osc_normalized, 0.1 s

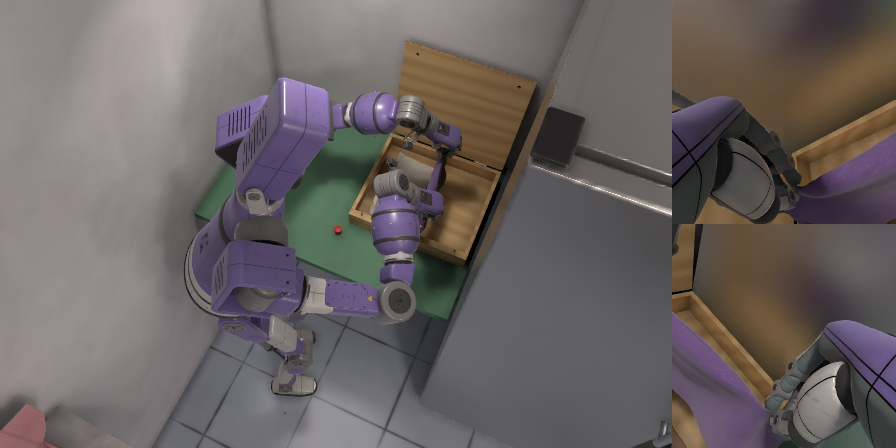R 447 107 229, 2 11 -99, 100 -8 1, 0, tips 15 41 123, 24 51 125, 6 53 124, -10 43 56. L 527 301 229, 10 17 -98, -97 22 -6, 0, tips 15 -41 123, 23 -54 125, 7 -53 124, -10 -43 55. Base. Camera 187 -711 1687, 1 48 -88, 100 -5 -2

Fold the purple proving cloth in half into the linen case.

[-0.020, 0.042, 0.000, 0.006, -0.004, -0.014, 1.00, 0.000, 0.000, 0.000, 0.000, 0.000, 0.000, 0.000, 0.000, 0.000, 0.000, 0.000, 0.000, -0.013, 0.036, 0.000, 0.000, 0.000, -0.014, 1.00, 0.000, 0.000, 0.000, 0.000, 0.000, 0.000, 0.000, 0.000, 0.000, 0.000, 0.000, 0.000, 0.000, 0.000, 0.000]
